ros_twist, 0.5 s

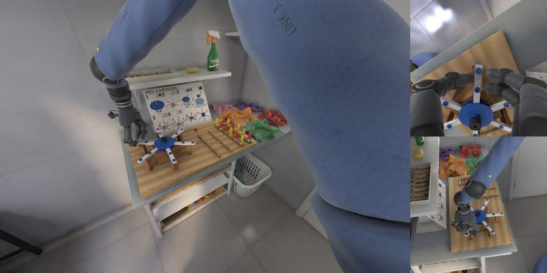R 733 217 109, 0 -2 -100, 98 -21 1, 24, tips 0 -24 158, 15 23 160, -15 23 160. Base. Head -10 35. Camera 142 -16 516, 81 -14 -58, -17 -99 0

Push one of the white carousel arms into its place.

twist: {linear: {x: 0.000, y: 0.001, z: -0.022}, angular: {x: 0.00, y: 0.00, z: 0.00}}
gripper: {position: 0.024}
thumb: {thumb_x: 0.000, thumb_y: 0.000, thumb_z: 0.000}
index: {index_x: 0.000, index_y: 0.000, index_z: 0.000}
middle: {middle_x: 0.000, middle_y: 0.000, middle_z: 0.000}
cmd_vel: {linear: {x: 0.000, y: 0.000}, angular: {z: 0.000}}
head: {pan: 0.00, tilt: 0.00}
